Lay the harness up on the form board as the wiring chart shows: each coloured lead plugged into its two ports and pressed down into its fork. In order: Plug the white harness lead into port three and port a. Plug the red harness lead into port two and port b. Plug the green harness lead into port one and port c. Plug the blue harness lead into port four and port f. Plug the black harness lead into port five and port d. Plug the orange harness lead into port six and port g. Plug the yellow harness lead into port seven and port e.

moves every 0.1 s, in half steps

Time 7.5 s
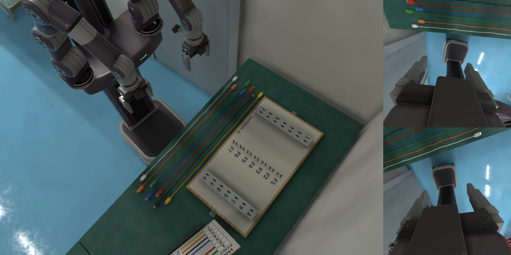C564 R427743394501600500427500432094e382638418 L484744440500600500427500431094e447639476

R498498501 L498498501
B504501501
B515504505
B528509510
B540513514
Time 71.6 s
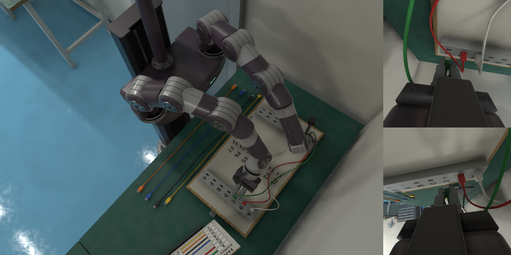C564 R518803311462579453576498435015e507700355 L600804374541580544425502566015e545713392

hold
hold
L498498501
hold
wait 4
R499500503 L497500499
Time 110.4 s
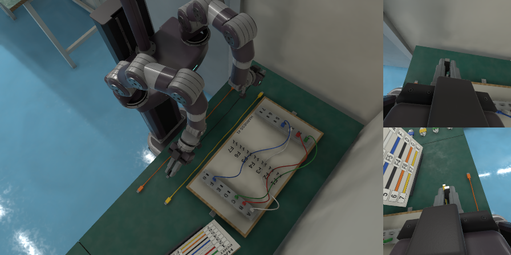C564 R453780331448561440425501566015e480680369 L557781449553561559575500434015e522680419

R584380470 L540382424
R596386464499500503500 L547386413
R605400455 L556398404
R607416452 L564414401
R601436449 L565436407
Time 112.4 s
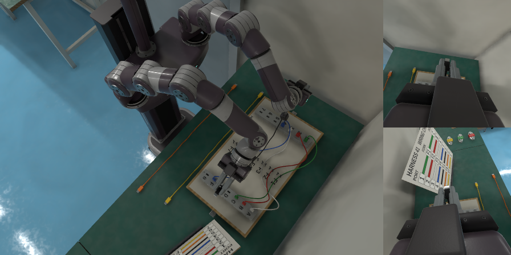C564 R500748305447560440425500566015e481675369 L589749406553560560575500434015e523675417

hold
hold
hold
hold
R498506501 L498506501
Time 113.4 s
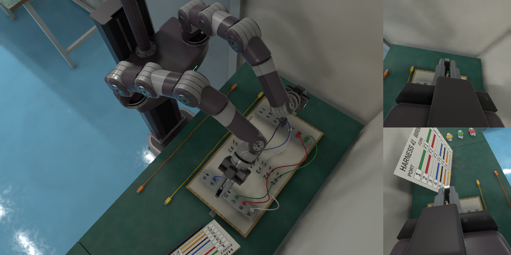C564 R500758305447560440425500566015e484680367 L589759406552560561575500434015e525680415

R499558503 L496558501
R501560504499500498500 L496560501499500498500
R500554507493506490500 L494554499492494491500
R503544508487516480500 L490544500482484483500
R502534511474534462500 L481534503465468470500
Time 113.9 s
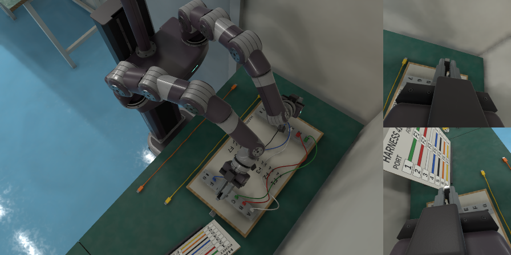C564 R501773306448561441433513573015e487691366 L587774405552561560581487443015e526690411

R503526512463550445500 L471526510451452456500
R507522514457560437500 L461520514442440447500
R507520514454566432500 L460518515439432445500
R506520515450572430500 L463520510437428443500
R507522514451574432500 L468522507439426445500
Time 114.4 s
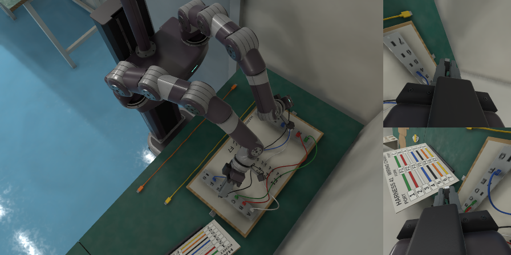C564 R504780310452567444509568573015e488693367 L578780408550567555571432518015e524688412

R509526513454574432500 L477524501439424445500
R508528512454574432500 L487526495440424447500
R505528511455578434500e498510501 L490530492440422447500e508512494
R505530511457580433500e502516496 L491532494441420448500
R507534510459580436500e505520497 L491534494442420450500
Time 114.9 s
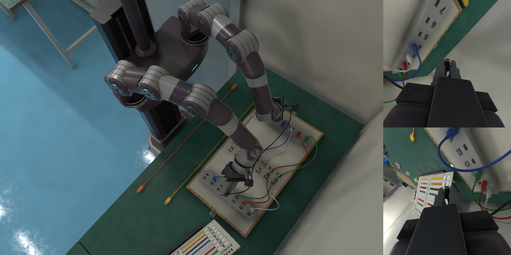C564 R506789313457574448584554506015e488697366 L575789406545574550495446584015e524690411

R505536511459580439500 L490536492443420452500
R507536510460580440500 L489536491444420453500
R506538513466574446500 L490538492450426459500
R506538513474556457500 L489538491463442470500
R509534513483538471500 L488534489474460479500
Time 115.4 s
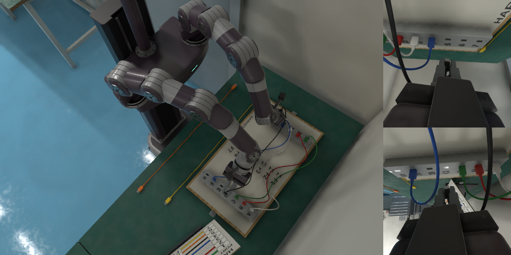C564 R508799315460578451580503440015e489704366 L572800403541579545429497570015e524697411

R510530515492520484500 L487532487487480487500
R511526517497506495500 L487528487
R509518513 L489518491
R504508507500500500500 L494508494498500501500
R501502504
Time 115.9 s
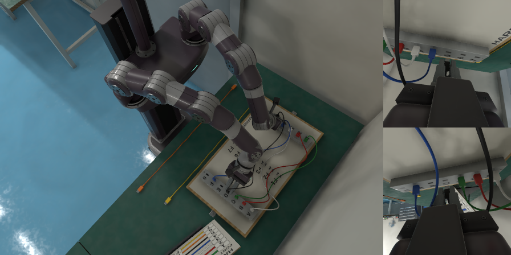C564 R511805318461578452576498435015e491710368 L570805400541580544425502566015e523703409

L497498502
hold
L498498501
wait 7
R497498502
hold
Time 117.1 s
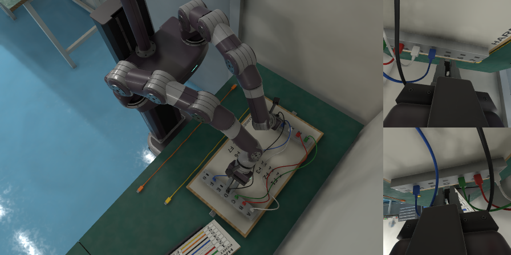C564 R511805318461578452576498435015e491710368 L570805400541580544425502566015e523703409

hold
hold
R499500503 L497498499
R501502504500502500500 L495502496
R503504508 L494504494501498497500
R504506507499502498500 L493504493
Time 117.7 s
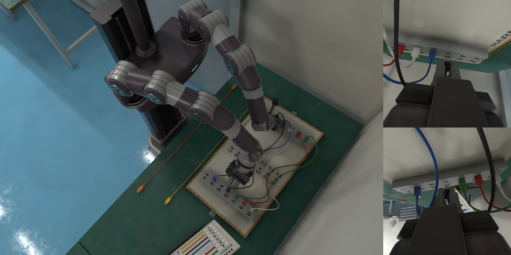C564 R511806319460578452575498434015e491711369 L569806399541579545425502566015e522704408

R504506507 L492506496
R502506506 L493506497
R501506504 L497506499
R498508501 L498508501
R498508501 L499510503
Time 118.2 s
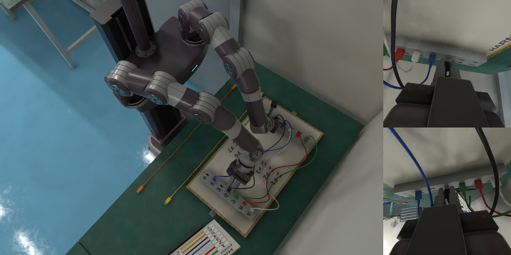C564 R513808320460578452575497434015e491714369 L568808399541579545425502566015e522707407

R496510501 L498508501
R496512501 L498508501
R496516501 L498512501
R496518501 L498514501
R496520501 L498518501
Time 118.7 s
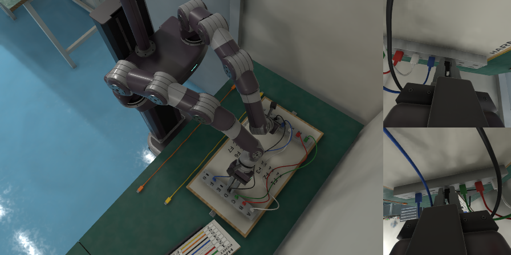C564 R513810320460578451575497434015e491717369 L568810399542578545425503566015e522709407

R496520501 L498520501
R496520501 L498518501
L498514501
L498512501
R496514501 L498508501
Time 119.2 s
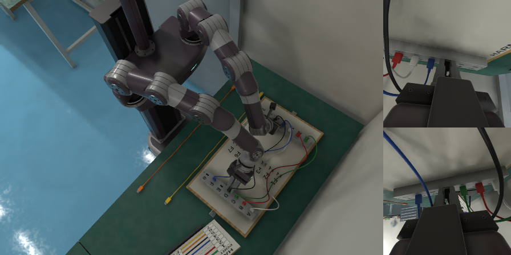C564 R513810320460577451575497434015e491719370 L568811399543578546425503566015e522711407

R496510501 L498504501
R496506501 L498498501
R496504501
hold
hold
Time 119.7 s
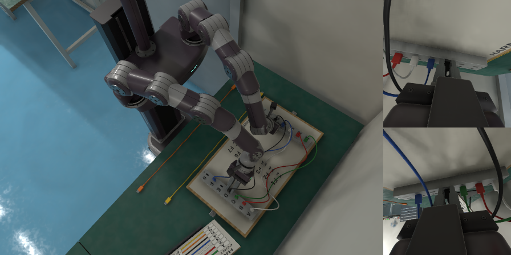C564 R513810320460578452575497434015e491717369 L568811399542579545425502566015e522710407

R498498501500500500500
hold
hold
hold
R498498501500500500510 L498498501500500500510
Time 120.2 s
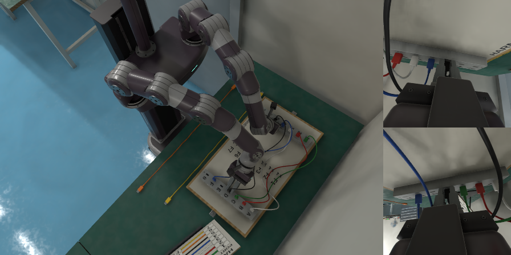C564 R513810320460578452575498434015e491717369 L568811399542579545425502566015e522709407

R498498501500500500507 L498498501500500500507
hold
hold
R498496504501500497500 L496496501498500501500
R501492509506500494500 L492488496495500503500
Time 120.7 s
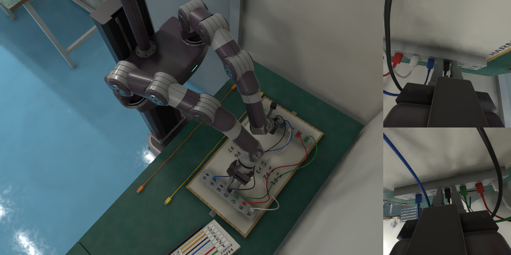C564 R513810320461579453575497434022e491716369 L568811398541580544425502566022e522709407

R507482514510500490500 L486478490490500507500
R514468524514500488500 L477466484486498512500
R513452530515502487500 L473452482486498515500
R505434525513502491500 L477434491489500512500
R496424519511498495500 L481424503494502509500
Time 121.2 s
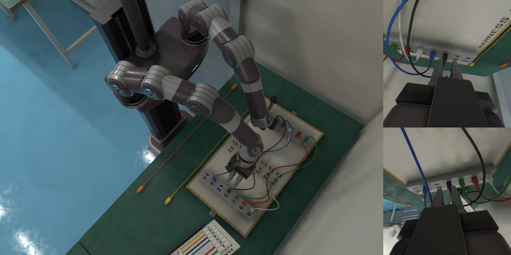C564 R515798326469587462575498434022e490700369 L562798395533588535425502566022e521694409

R483422518509496496500 L480422513497504507500
R465428519509486506500 L480428531507514507500
R435438518504468524500 L477440559523532506500
R409452518504450541500 L472452580540550509500
R392464522508434555500 L465464587553566517500
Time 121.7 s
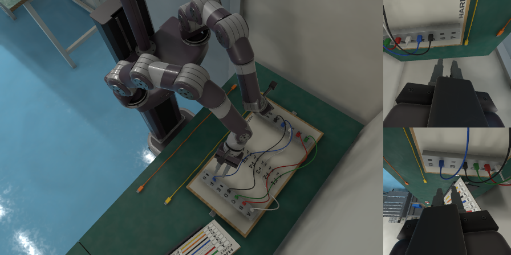C564 R499782331464583457589518459022e484679373 L556782408538583541448482584022e516676416

R384476525518424563500 L456476585558576526500
R383486524525422562500 L447488575557578534500
R381494520532424561500 L442496568554576541500
R376498514537426562500 L441498566555574545500
R370502508539428561500 L441502566555574545500
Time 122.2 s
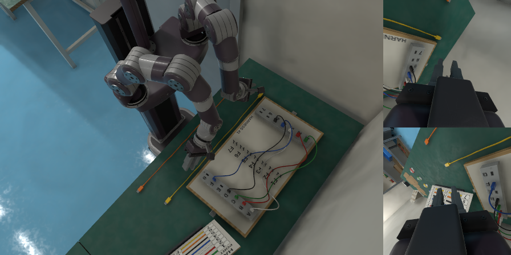C564 R467780336455573448567566535022e478672375 L541780428545573550526435571022e507671416

R369510507539428561500 L443510565556572547500
R369520507540430562500 L443522565556570547500
R371532505541432564500 L444532564557568548500
R377540504543432563500 L449540561558566550500
R385546498543432563500 L457546554558564550500
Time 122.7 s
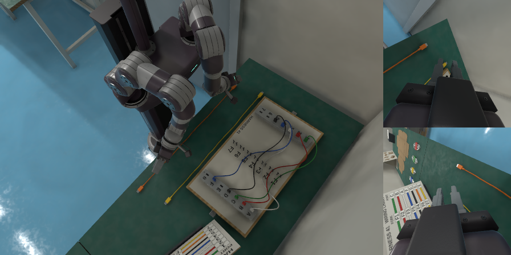C564 R432788337450565444486558580022e473681364 L526788445550566557581442495022e498679409

R400550491544434565500 L465548545556564551500
R421548483544438565500 L475546534555560552500
R444540482541444557500 L486540522551552547500
R467532484533454545500 L495532513541542540500
R483522490521468531500 L500522507526528528500
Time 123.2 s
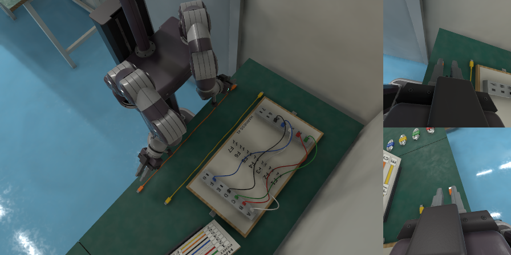C564 R416800332447560440428506570022e464701347 L521799451553560560578494438022e492697401

R492512496511484517500 L499512503513514515500
R498504501504494507500 L499504503503506505500
R499500503 L499500503500502500500
hold
hold
L501500502
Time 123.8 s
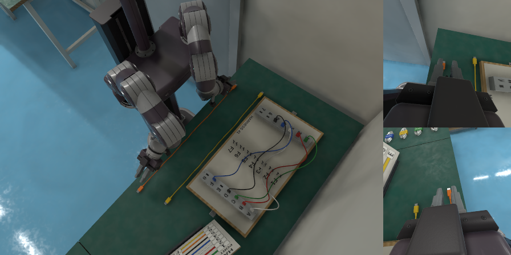C564 R415801332447559440425500566022e463704346 L521801451553560560575500434022e492699400

hold
hold
R502498503
hold
hold
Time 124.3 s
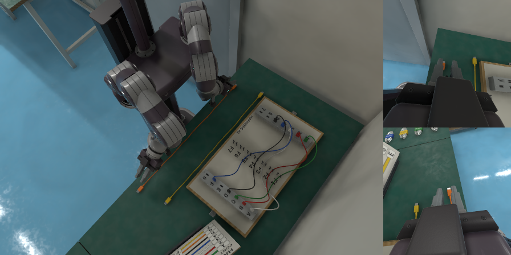C564 R416801332447559440425500566022e464704346 L522801451553560560575500434022e492699400

hold
R495512496 L503514508
R489528491 L506532515
R485544486 L509548520
R484554484501498497500 L511560524499498503500
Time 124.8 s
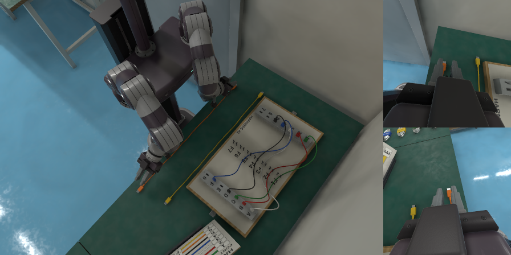C564 R413807329446559440425500566022e460710343 L523807454553559560575500434022e495706400

R485552486 L512558521
R489544491 L508548516
R495534496 L503536512
R498524501 L502526506
R498518501 L501518504
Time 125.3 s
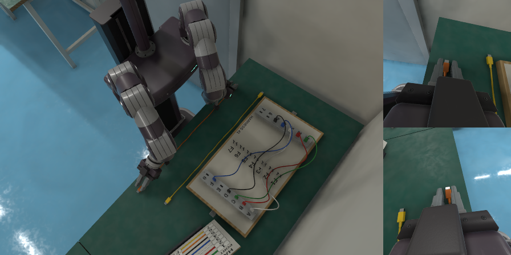C564 R411819326447560439425500566022e454721340 L525820458552560561576501435022e499719402

R500514500 L501514502
R499508503 L499510503
R499502503
L501502502
L501500502
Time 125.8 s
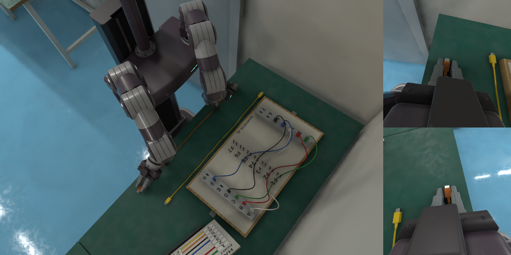C564 R411821326448560439425500566022e454723340 L525822458552560561576500435022e499722402

hold
hold
R499498503500500500478 L499500503500500500478
hold
hold
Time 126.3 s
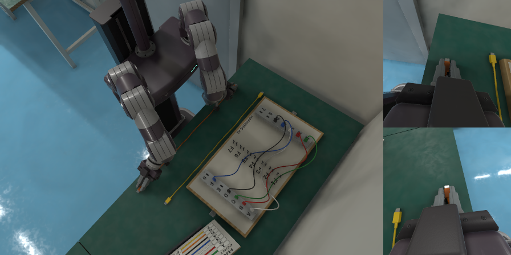C564 R411821326448560440425500566015e454723340 L525822458552560561576501435015e500722402

R501498502
hold
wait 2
R501490504 L497490499
R503478508 L496478498
R509460513 L495462496
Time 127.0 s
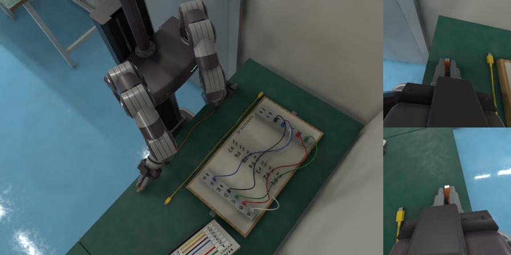C564 R411818327448560440424501566015e454721340 L525819457552560561576501435015e499719402

R515442519 L496444498
R525422522 L508424504
R537406526 L521406510500500500500
R558390528 L537392509
R576380531499502503500 L551382504
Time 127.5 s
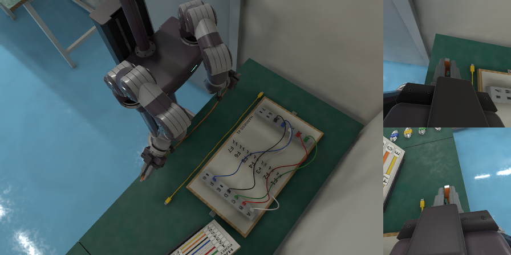C564 R423793333448560439424501565015e468698351 L530795457551562560576500434015e504696405

R593378531 L562380495
R607380526 L568380483
R617384515 L570380465502502496500
R619388501 L570384443
R617402481 L569398424
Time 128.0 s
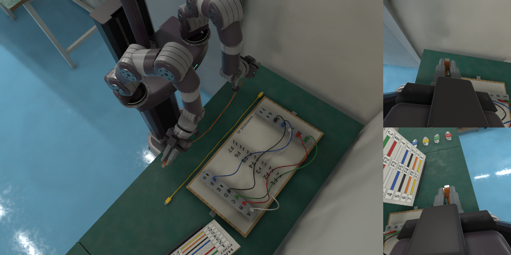C564 R454761337448560440425500566015e473661377 L549763446553561559575499434015e511662422

R615418466 L570414414
R603438457 L567434414
R591454453 L562452420502500499500
R572472453 L556472436
R556486457 L548488450
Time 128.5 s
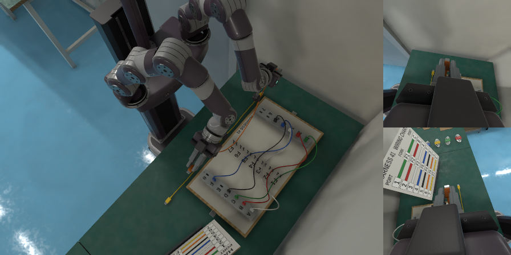C564 R479748326447560441425499566015e472657379 L566749426552561560575500434015e513657425

R541494465 L542494462
R531498471 L531498471
R521498481 L521500481
R512498489 L512498489
R504498495 L505498497
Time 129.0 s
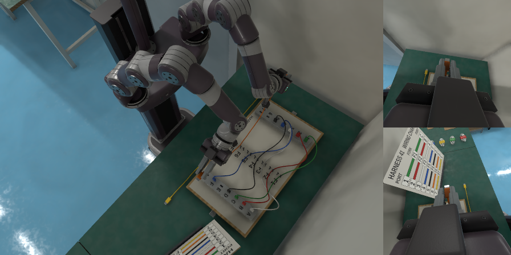C564 R485748320447560440425500566015e475662375 L573749419553560560575500434015e516662422

hold
hold
hold
L498498501
hold
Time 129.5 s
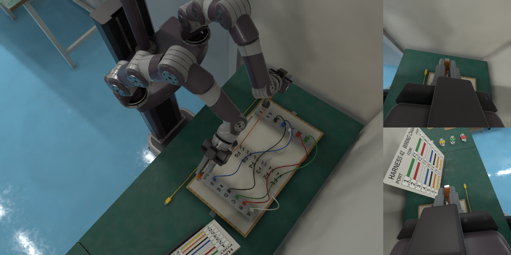C564 R485748319447560440425500566015e475662375 L573749419553560560575500434015e516662422

R498500501
hold
hold
hold
hold
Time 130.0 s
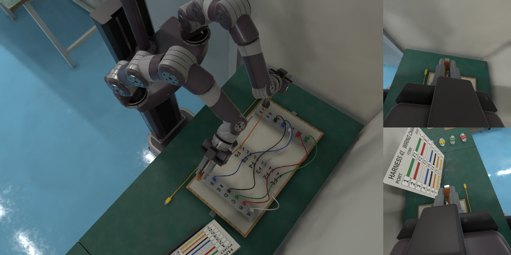C564 R485748319447560440425500566015e475662375 L573749419553560560575500434015e516662422

R497506502 L497506502
R497516502 L496516501
R497526502 L496526501
R499532503 L498534501
R499542503 L498542501
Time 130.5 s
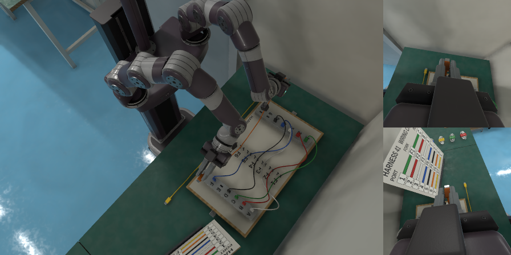C564 R485755320447560440425500566015e478665374 L573756419553560560575500434015e518665420

R498550501 L498550501
R498558504 L497556499
R501560504499500498500 L494560499497500499500
R500554507493508490500 L494554499490494492500
R500544510488518479500 L495544496482484483500
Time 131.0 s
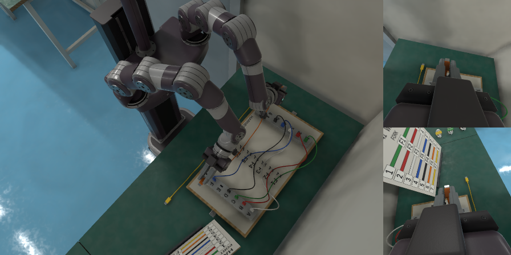C564 R486771320447560440428506570015e484677372 L573772419553561559578494437015e521676415

R494532516475532464500 L492534496467466472500
R485524525462548448500 L490526492452450458500
R484520533457560437500 L489522491444440449500
R483518536454568432500 L489518491439432445500
R485518532453574430500 L488518489435428443500
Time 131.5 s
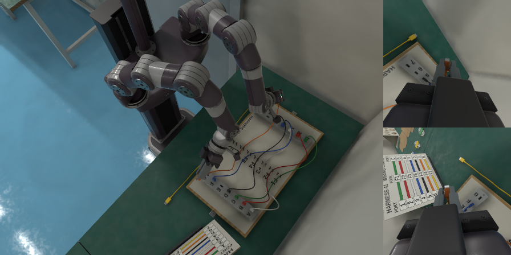C564 R482778328451566443489560579015e484678373 L570779416549567556580440501015e521680413

R489518527453574430500 L487522492437426443500
R496522519454576432500 L489524491439424445500
R503526512455578434500 L492526491440424447500
R507530510455580434500 L492530491441422448500
R505532511456580435500 L490532492442420450500
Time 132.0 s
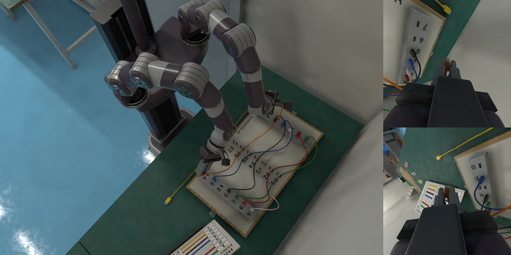C564 R483785332455573448575562523015e484680374 L568787413545573551514438577015e521684413

R506534513459580436500e499510498 L490532492442418450500e507516493
R505536511460580438500 L490534492443418452500
R507538510461580442500 L490538492447420454500
R508540512466576446500 L487542492450424459500
R509538513475558459500 L489538491463442470500
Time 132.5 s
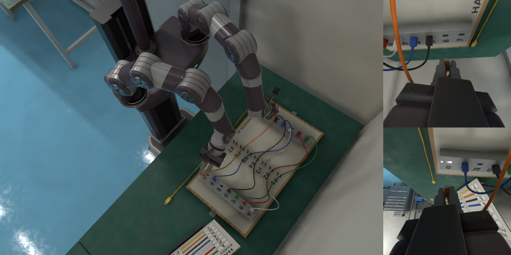C564 R485796335460578453584510446015e484686374 L565798411541579545435491575015e523690411

R509534513484540472500 L488534489477460480500
R510530515490522485500 L487532487488480489500
R511528517 L485526486495494496500
R509518513 L489518491
R504508507 L492508496
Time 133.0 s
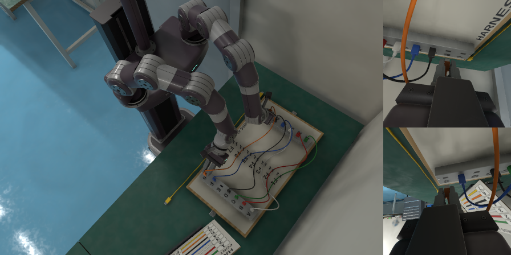C564 R488804338461579453576499434015e487694375 L562805407541580545425501566015e521697409

hold
hold
R498498501
hold
hold
hold
L498500501
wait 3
R499500503 L497498499
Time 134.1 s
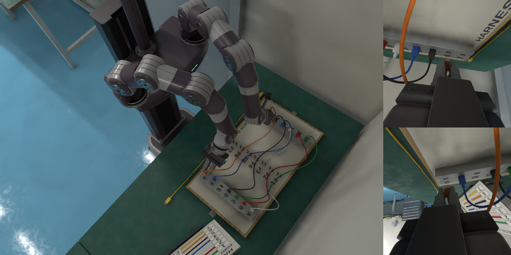C564 R488804338461579453576499435015e487694375 L562805407541580545425501566015e521698408

R502502506 L496502498499498498500
R506504508501502497500 L495506496
R506506508 L492506496
R504506507 L492506496
R502506506 L495506496497498499500
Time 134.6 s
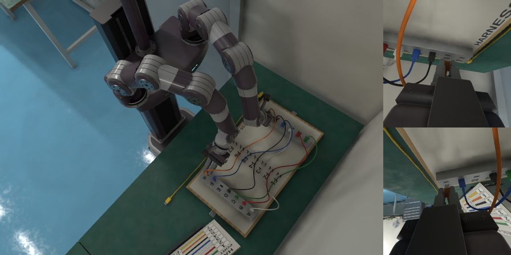C564 R490805340461580454575498434015e488696376 L561807406541580545425502566015e520699407

R501506504 L496506498
R499508503 L498506501
R498508501 L498508501
R498510501 L498510501
R498510501 L498510501
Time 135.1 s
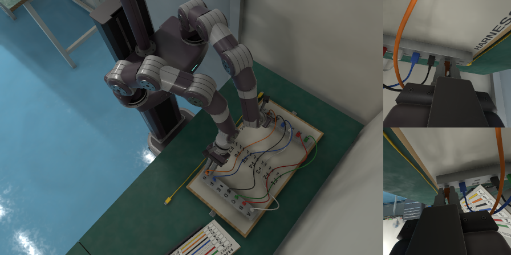C564 R490808340461580454575498434015e489698377 L561809405541580544424503565015e520702407

R498512501 L498512501
R498514501 L498514501
R498516501 L498516501
R498520501 L498520501
R498518501 L498518501
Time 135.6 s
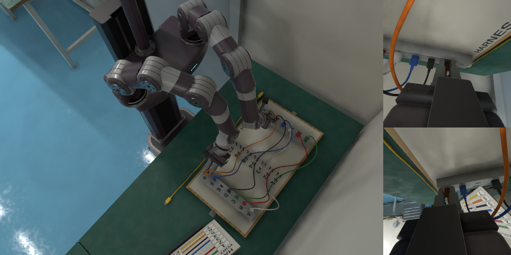C564 R490810340460579453575498434015e489701377 L561811405541579545424503565015e520704407

R498516501 L498516501
hold
R498512501 L498512501
R498508501 L498508501
R498502501 L498502501
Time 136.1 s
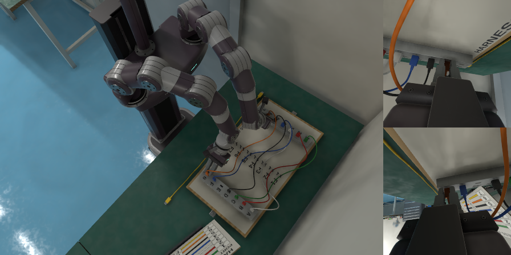C564 R490810340460579453575498434015e489701377 L561811405541579545424503565015e520704407

R498500501 L498500501
hold
hold
R498498501500500500500 L498498501500500500500
hold
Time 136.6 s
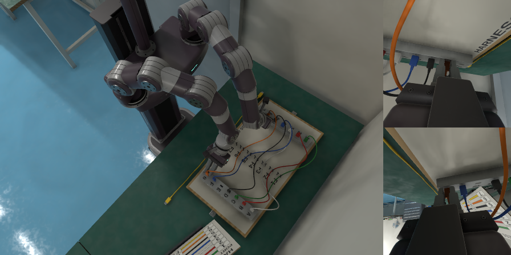C564 R490810340461579454575499434015e489700376 L561811405540580545424502565015e520704407

hold
hold
R498498501500500500510 L498498501500500500510
R498498501500500500507 L498498501500500500507
hold
hold
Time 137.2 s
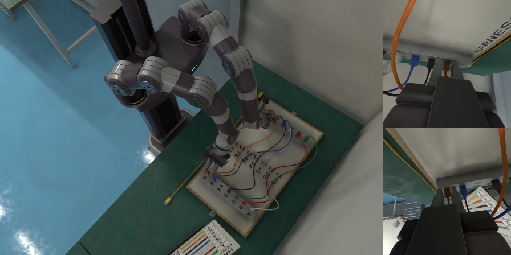C564 R490810340461580454575499434022e489700376 L561811405540580545424502565025e520703407

hold
R502492506502500496500 L493492497497500502500
R506484513507500493500 L487484492493500507500
R513472523512500489500 L481472486488500511500
R515460529515502487500 L474460484485500513500
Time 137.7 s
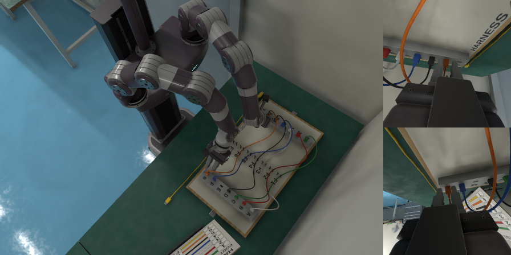C564 R492805343466585459575498434022e488694377 L558807403536585539424502565022e520698408

R508442526514502488500 L475442488487500513500
R501426519510500493500 L479426497492500510500
R493422514508496497500 L483422507497502507500
R483426511505492504500 L487426516503508505500
R463434499502476521500 L493434536518524505500
